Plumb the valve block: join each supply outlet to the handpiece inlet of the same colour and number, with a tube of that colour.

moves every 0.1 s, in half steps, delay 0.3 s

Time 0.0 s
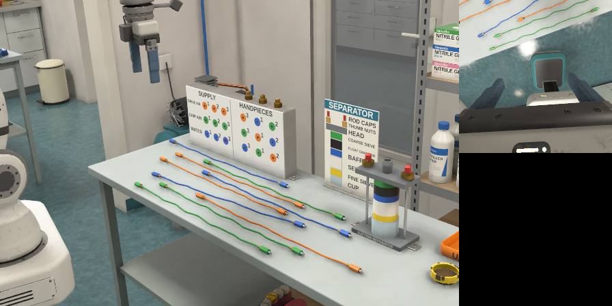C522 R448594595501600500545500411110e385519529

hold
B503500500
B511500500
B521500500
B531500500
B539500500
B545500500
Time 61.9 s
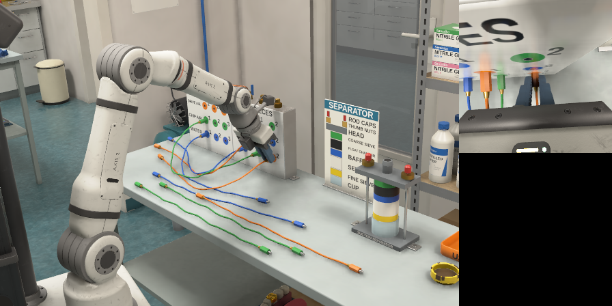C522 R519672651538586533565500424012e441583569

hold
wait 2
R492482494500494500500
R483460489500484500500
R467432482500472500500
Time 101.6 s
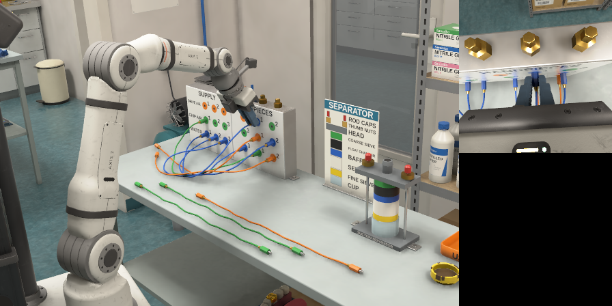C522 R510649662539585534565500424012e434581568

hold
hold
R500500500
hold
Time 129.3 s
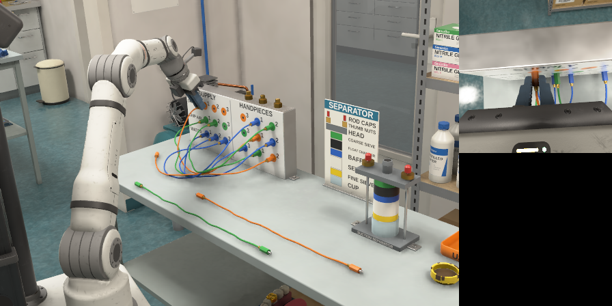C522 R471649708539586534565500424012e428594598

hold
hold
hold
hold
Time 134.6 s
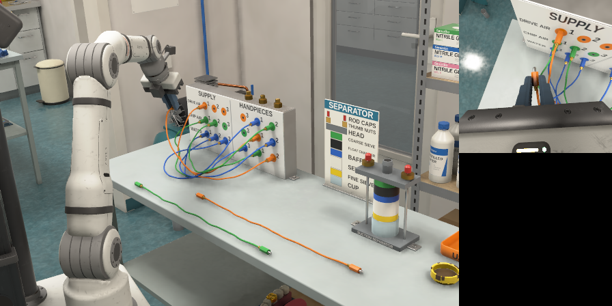C522 R453642694523586545588500453012e422582578

R530550508500520500500
R518542509501514498500
R509524504
R503510504500502500500
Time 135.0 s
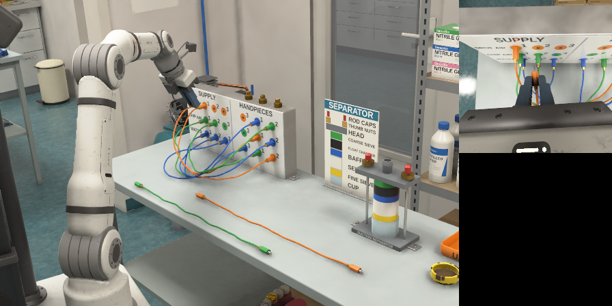C522 R468643691536586535570500428012e425584581

hold
R498498499
hold
hold
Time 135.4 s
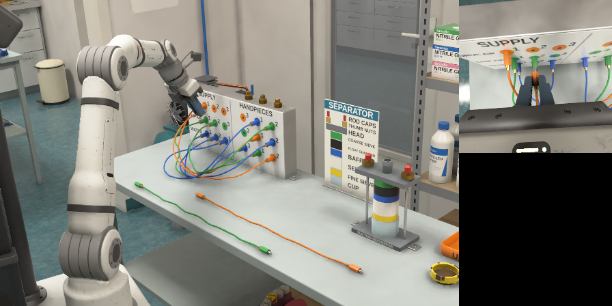C522 R471649692539586533565500424012e426585584

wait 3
R512498512
R526498524
R532500527
R527500522
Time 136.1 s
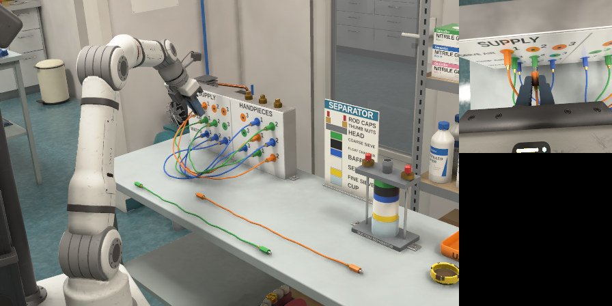C522 R471649692538586533565500424012e426585584

R522498519502500496500
R523502520
R526502519504500495500
R531502524
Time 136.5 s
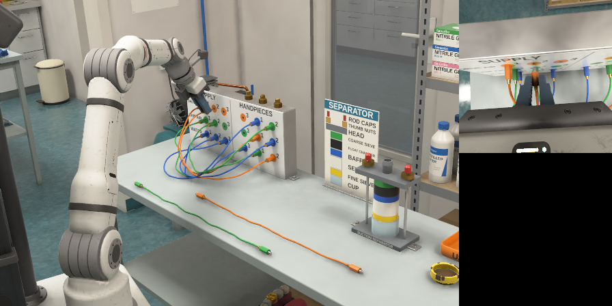C522 R476649697538586533565500424012e429588589

R528502520
hold
hold
R516502512
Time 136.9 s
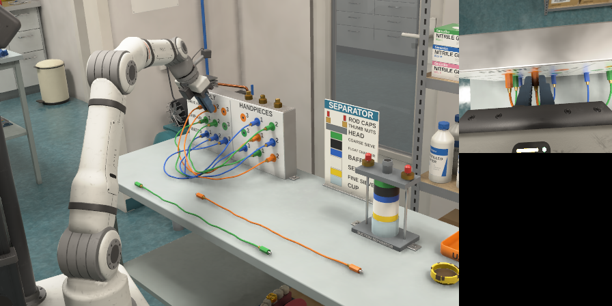C522 R478649699539586533565500424012e430590592

R510500507504500497500
R504500502
R498500499501500498500
R496500498500500500500
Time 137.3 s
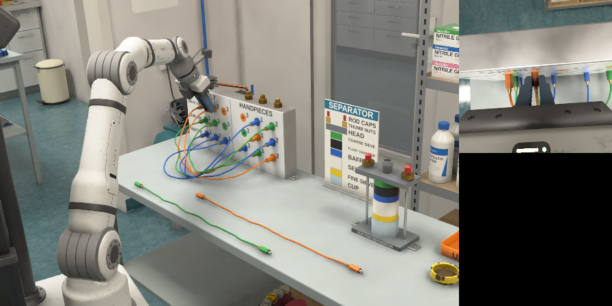C522 R478649699539586533565500424012e430590592

hold
hold
R496500498500500500510
R496500498500500500508
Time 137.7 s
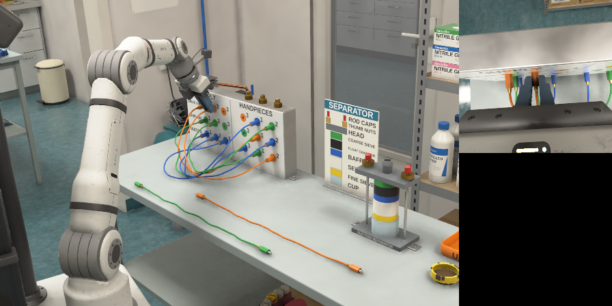C522 R478649699539586533565500424012e430590591

hold
hold
hold
hold
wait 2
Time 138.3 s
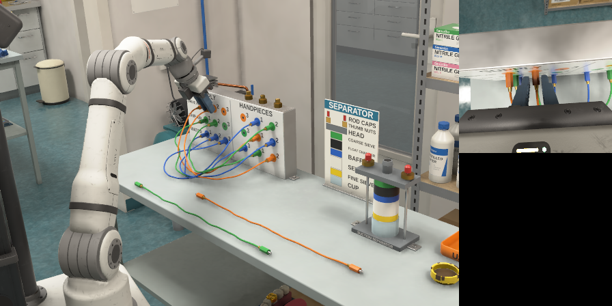C522 R478649699539586533565500424020e429590591

R491482491500492500500
R479466483500480500500
R459454465500466500500
R445464449499454502500
R435494433499444502500
R430526424500442500500
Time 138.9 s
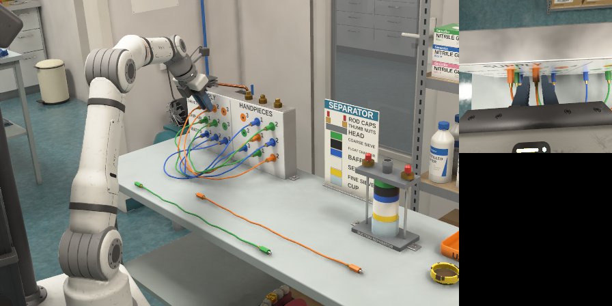C522 R476646697537586535570500428020e429588588

R428548420500442500500
R424550418499442502500
R427550418499440502500
R427550418499440502500
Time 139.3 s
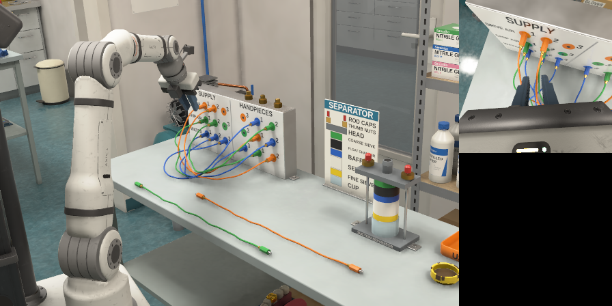C522 R464644685522586546590500457020e424580570

R428550416500440500500
R426550415500440500500
R426550415497440501500
R429552418497440501500
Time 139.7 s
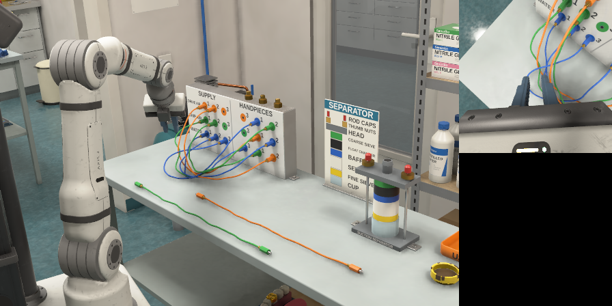C522 R448655668502586551600500497020e420576555

R443556434498440499500
R458560453500444500500
R478552476499456502500
R491536491499468502500
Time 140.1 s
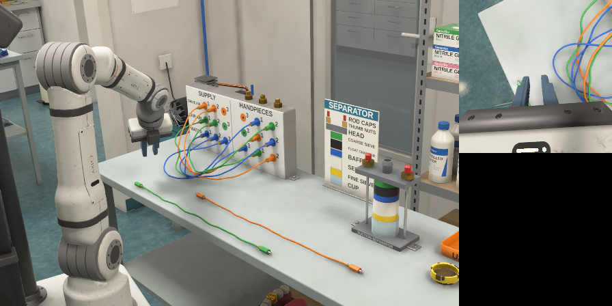C522 R433665651481586547593500538020e417575545

R497518496
hold
hold
hold
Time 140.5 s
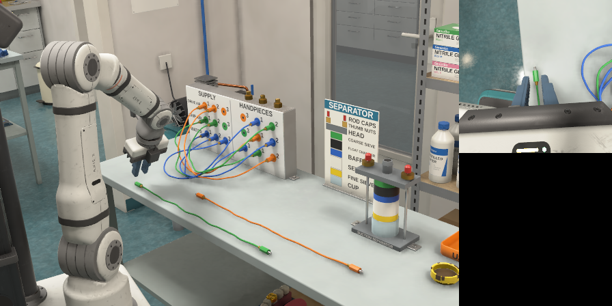C522 R428675645467586538576500565020e419575549

hold
hold
R496514507
R494528513501502498500
R493534510
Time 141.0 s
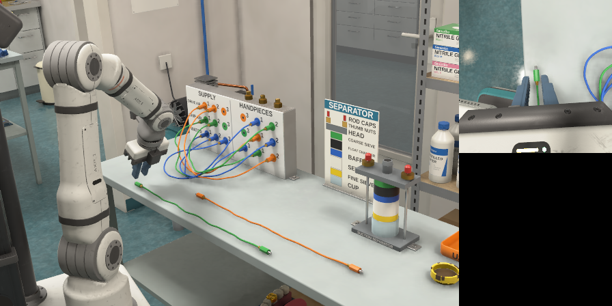C522 R428676645466586538575500566020e419576550

R496528505
R497526501
R500524500
R500514500
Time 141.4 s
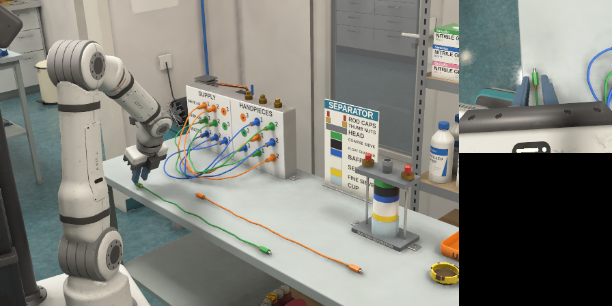C522 R426681646467587538575499566020e420576554

hold
hold
R500500500498500499481
hold
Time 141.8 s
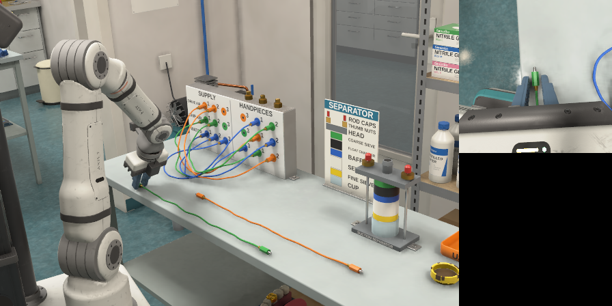C522 R426685647467586538575499566020e421576556

hold
hold
hold
hold
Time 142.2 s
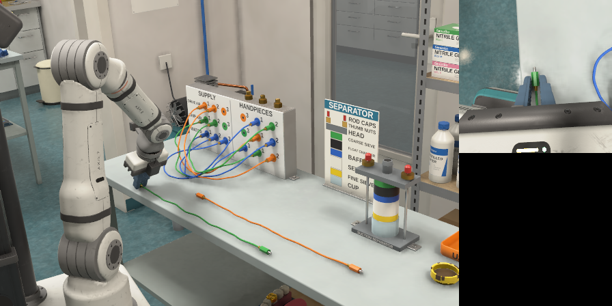C522 R426685647468587537575500566012e421576557

R500478500502508501500
R504452502502518501500
R512422508500534500500
R525412521498546499500
R550420540500556500500
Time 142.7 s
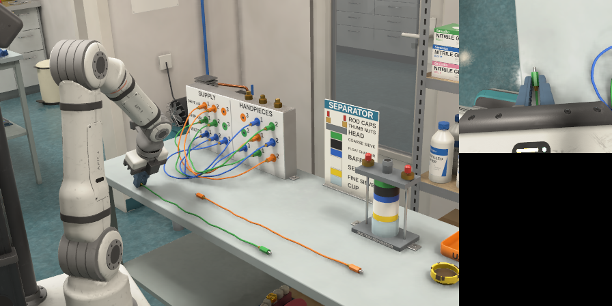C522 R427683647469587539578500563012e421576556

R571440555500560500500
R585454564500564500500
R588458565500564500500
R586458564501566498500
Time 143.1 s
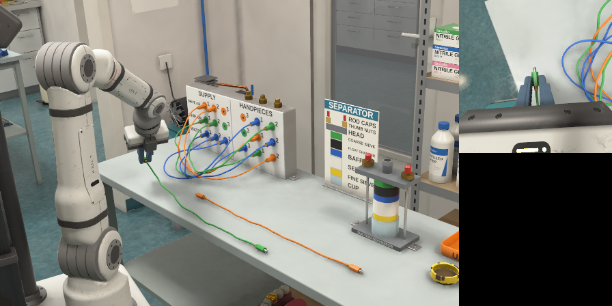C522 R434666652483587547594500534012e417575546

R587460563501566498500
R586464562501564498500
R586468562502564501500
R584476561500564500500
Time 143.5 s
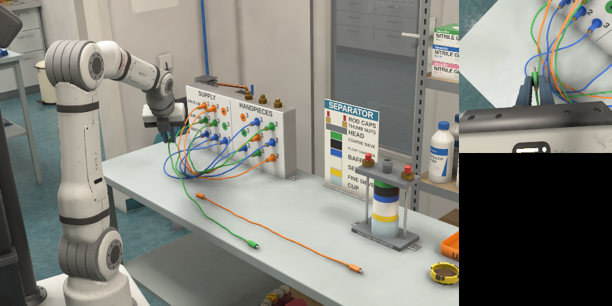C522 R451658665505587549599500490012e419576553

R577488556501562498500
R561514543501554498500
R543540530501544498500
R526548519500530500500
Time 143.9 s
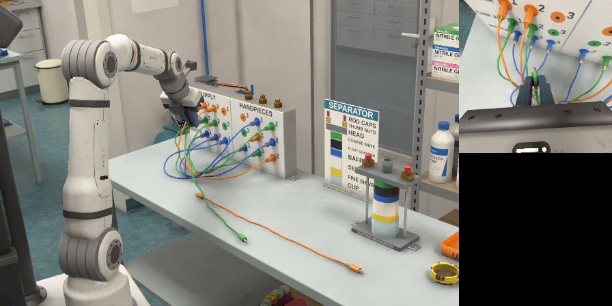C522 R469651677526587542585500448012e424578565

R516540512500520500500
R507524504502512501500
hold
hold
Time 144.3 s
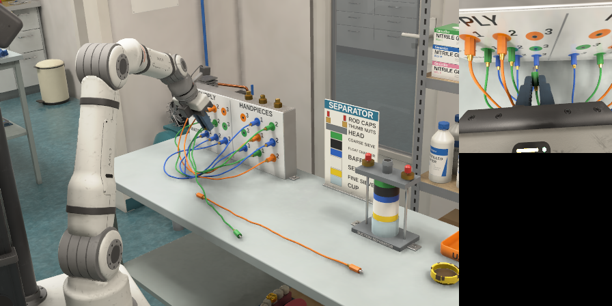C522 R477658683537587534568500427012e427583578

R500498500
R503500504
R514500511
R525500521
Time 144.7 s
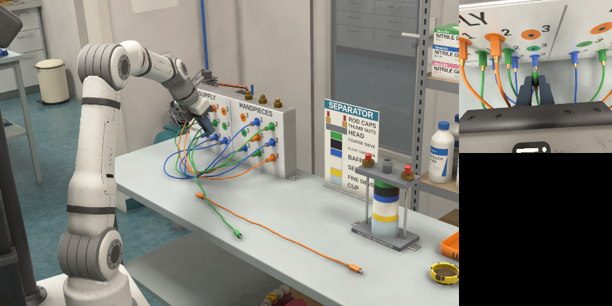C522 R478661683538586533565500424012e428584580

R530498526
R526498524
R524500519501500498500
R524500519502502496500
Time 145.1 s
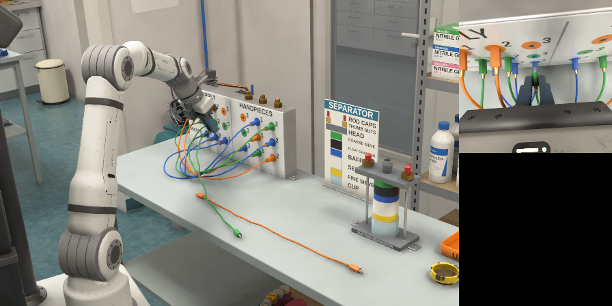C522 R481661686538587533565500424012e429585582

R523500520503500495500
R529502523504500495500
R527502522
hold
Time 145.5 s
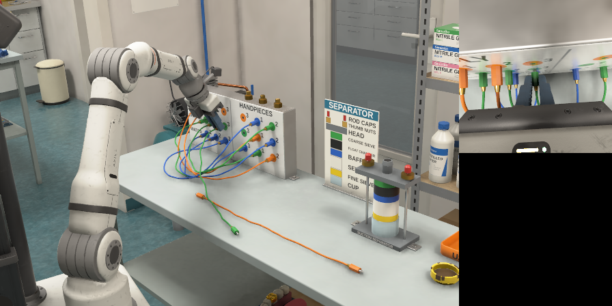C522 R485660689539586532565499424012e432587586

hold
R516500512
R508500506504500497500
R503498504
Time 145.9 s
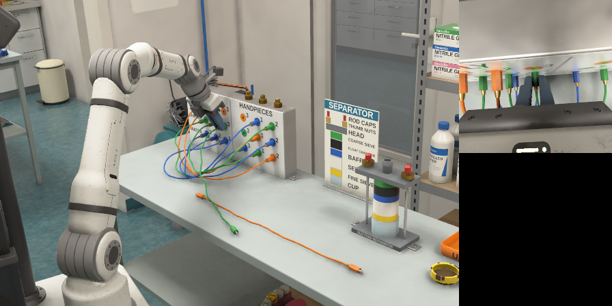C522 R486660690538587532565500424012e433589588

R498498499501500498500
R496498498
hold
hold
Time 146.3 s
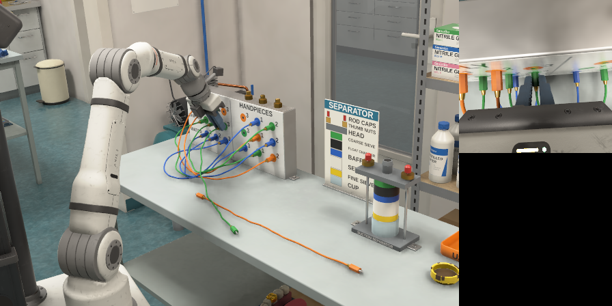C522 R486660690538586532565500424012e432588587

R496498498500500500510
R496498498500500500508
hold
hold
hold
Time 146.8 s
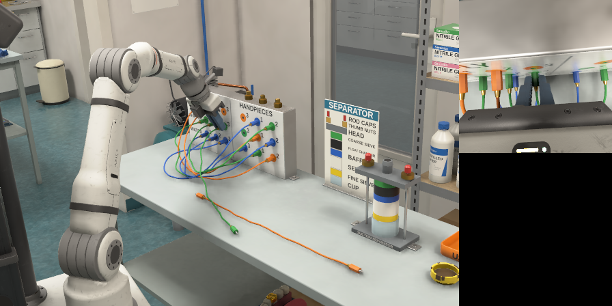C522 R486660690539586532565500424012e432588587

hold
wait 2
R493480492500508500500
R485460481500520500500
R476436462500534500500
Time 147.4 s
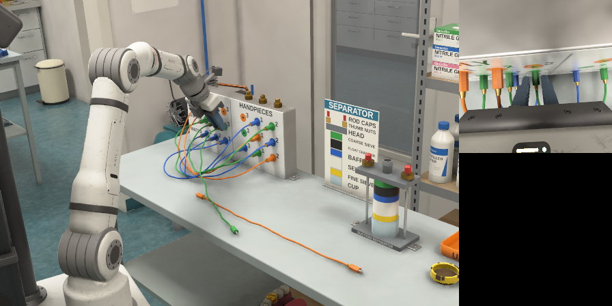C522 R485660690539586532565500424020e432588587

R478432440500546500500
R490452411500552500500
R504484386500552500500
R515506374500550500500
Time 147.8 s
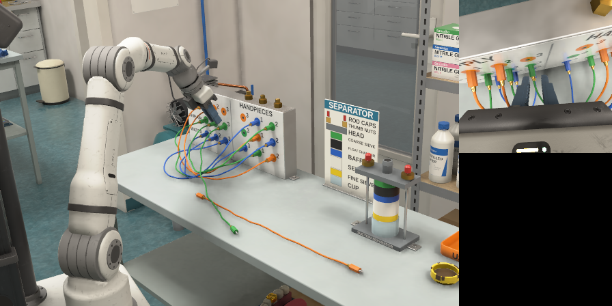C522 R482652685543586526551500414020e429586584

R518510373498548499500
R518510373497548501500
R518512373499548502500
R516516372499550502500
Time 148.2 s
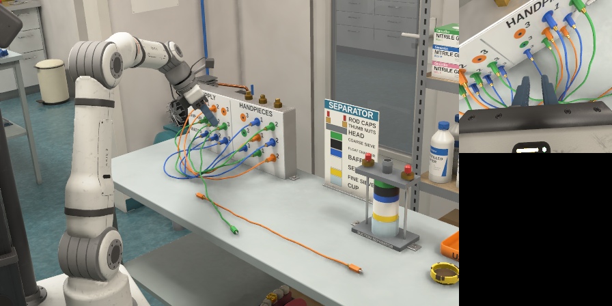C522 R483648662550586510518501402020e425581572

R516518372498548499500
R517522375498548499500
R516524376500548500500
R514526376499548502500
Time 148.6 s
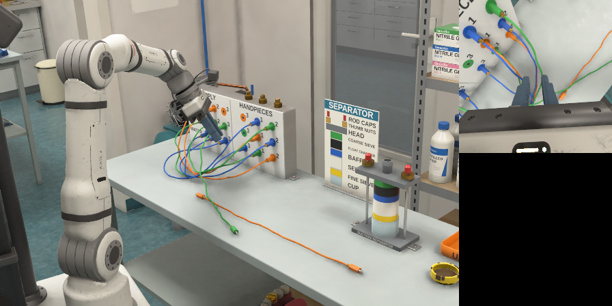C522 R486651636550587493484501401020e423577560

R513528377497548501500
R513530377497548501500
R514532380499546502500
R514534380500546500500
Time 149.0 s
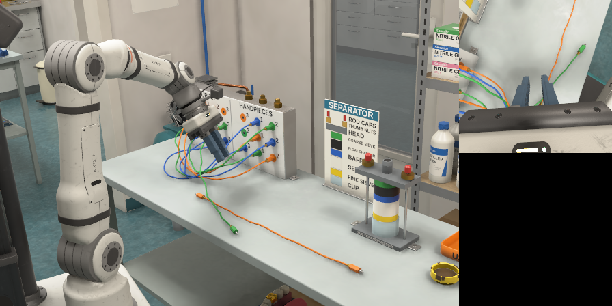C522 R489656611544587477453501412020e420576550

R511538385500548500500
R508552410498552499500
R504564442498552499500
R502562472497542501500
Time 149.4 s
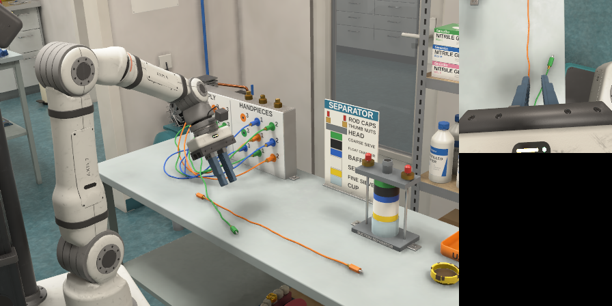C522 R492663587534587464427501432020e418575544

R500544491499528502500
R498522499500514500500
hold
hold
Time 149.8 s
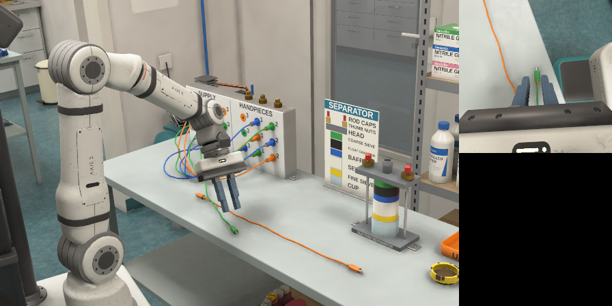C522 R493674576521586454409500459020e422575548

R500500500
hold
hold
R503514495
R505528489502500501500
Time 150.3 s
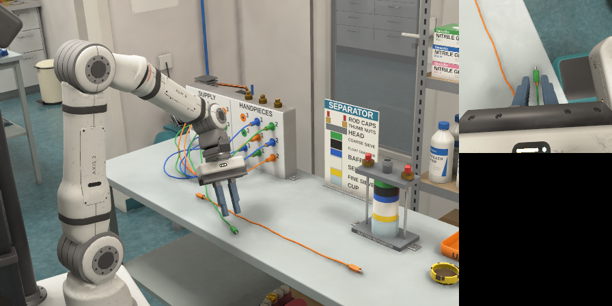C522 R492676576519586453407500462020e425576550

R503534488
R501530494
R499526497
R500522500
R500514500
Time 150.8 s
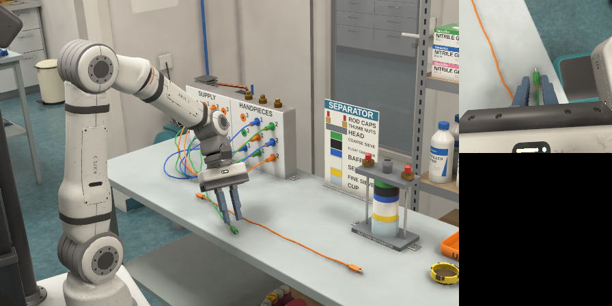C522 R493680575519587454407500462020e426576551

R500506500
hold
R500500500500500500481
hold
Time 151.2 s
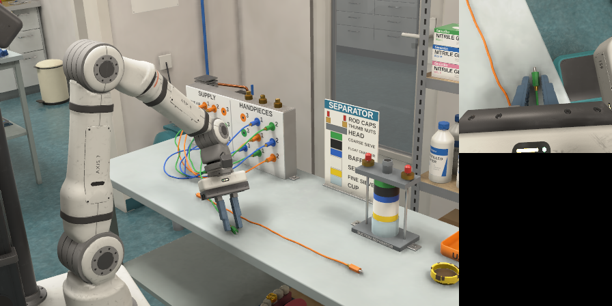C522 R493685575519587454407500462020e429577553

hold
hold
hold
hold
hold
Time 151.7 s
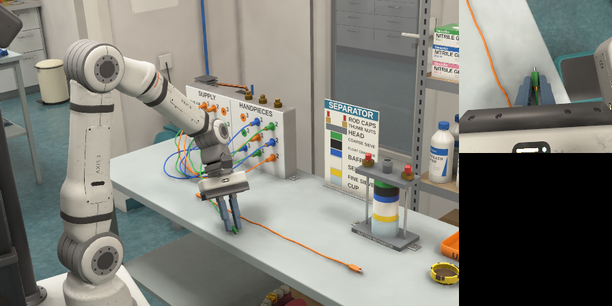C522 R493685575519587454407500462012e429577553

hold
R500478500500494500500
R502454501500486500500
R502424501500476500500
R502408510500468500500
R502406537500458500500
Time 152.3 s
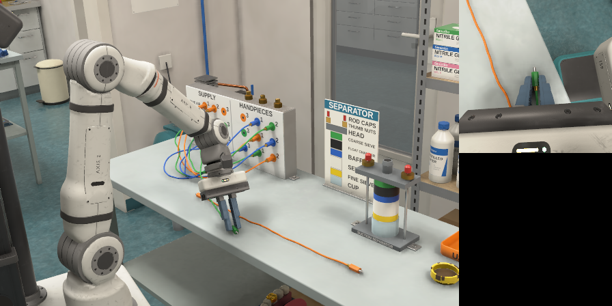C522 R493684575519587454408500461012e428576552

R500420564500452500500
R498438590498448499500
R497450603500448500500
R495458611500448500500
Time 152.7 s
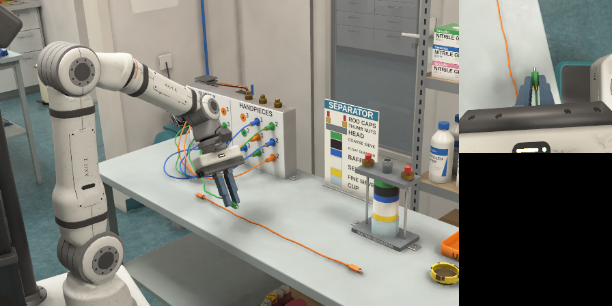C522 R493667577529587460419500442012e418575543

R495462611500448500500
R494466613500448500500
R495470615502446501500
R494476617502446501500
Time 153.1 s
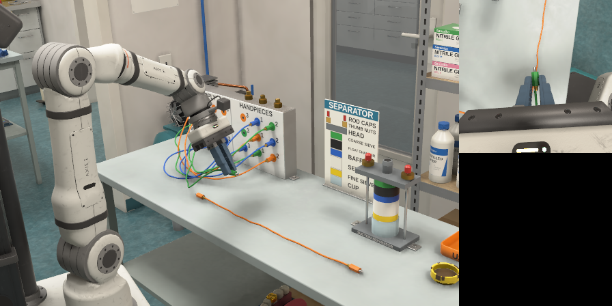C522 R493656597542586472445500417012e417575543

R494482617503444499500
R493490619503444499500
R492498621502444501500
R492502621502444501500
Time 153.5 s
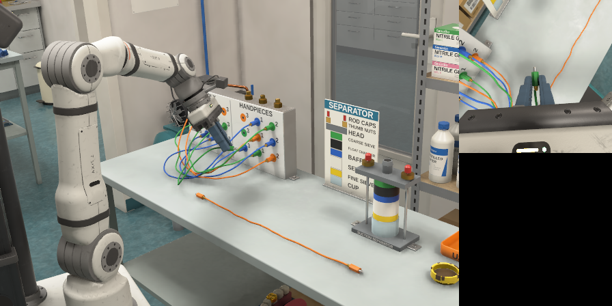C522 R491649620549586489479499402012e420575549

R493506619502444501500
R497514606503446499500
R501526589503448499500
R508542562503454499500
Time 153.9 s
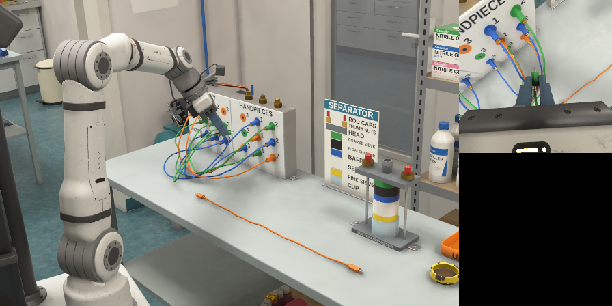C522 R490648645549586509518500402012e423577558

R515552538500460500500
R515550520500470500500
R512536512502480501500
R506520505502490501500
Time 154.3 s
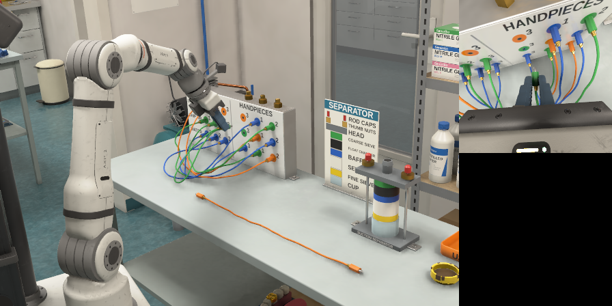C522 R490652663544586526552500414012e427579566

R504508500500496500500
hold
hold
R513498511
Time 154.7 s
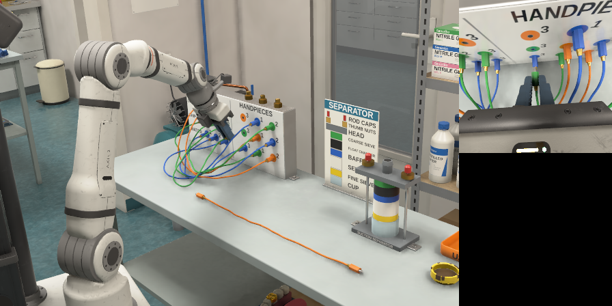C522 R492660667539586533565500424012e430580569

R524498523
R529500527
R526500524
R524500519
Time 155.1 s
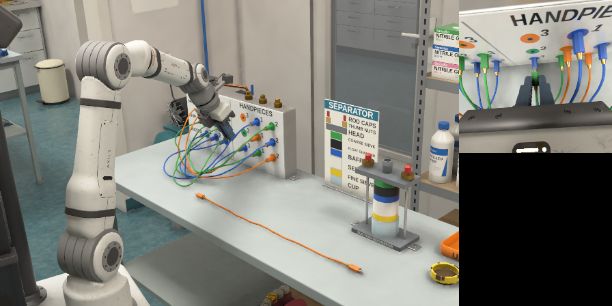C522 R494660668539586533565500424012e430580570

R524500519504500497500
R524500519
R530502521504500495500
R530502521
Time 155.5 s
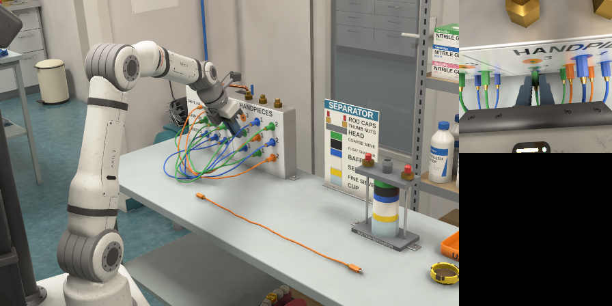C522 R498660672538586533565500424012e434583575

R528502520
hold
hold
R524502519506502492500
